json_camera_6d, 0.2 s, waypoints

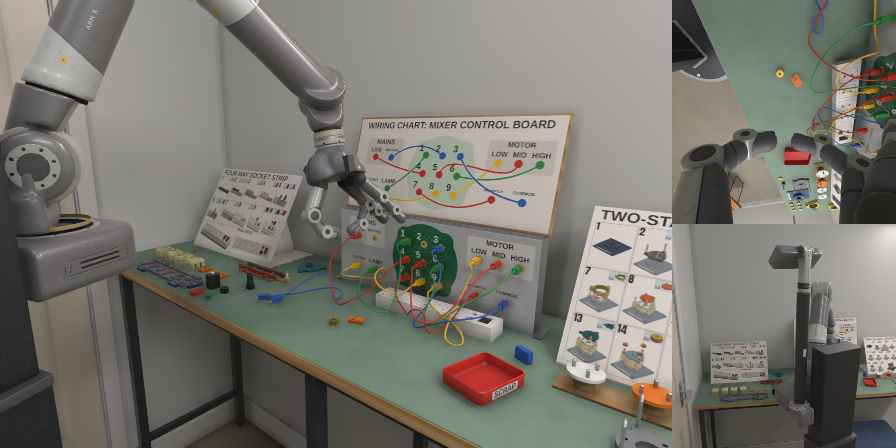R 17 22 873, 16 98 9, 84 -18 52, 16, tips 0 -21 158, 30 125 157, 0 19 160, -30 124 157. Base. Camera 416, -1 -98 -22
{"arm": {"position": [0.017, 0.022, 0.873], "rotation": [-0.524, 0.006, 0.851, 0.837, -0.183, 0.516], "gripper": 0.016, "thumb": [0.000, -0.021, 0.158], "index": [0.030, 0.125, 0.157], "middle": [0.000, 0.019, 0.160], "ring": [-0.030, 0.124, 0.157]}, "base": [0.000, 0.000, 0.000]}

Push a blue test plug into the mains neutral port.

{"arm": {"position": [-0.001, 0.023, 0.884], "rotation": [-0.395, -0.017, 0.918, 0.909, -0.149, 0.389], "gripper": 0.016, "thumb": [0.000, -0.021, 0.158], "index": [0.030, 0.125, 0.157], "middle": [0.000, 0.019, 0.160], "ring": [-0.030, 0.125, 0.156]}, "base": [0.000, 0.000, 0.000]}
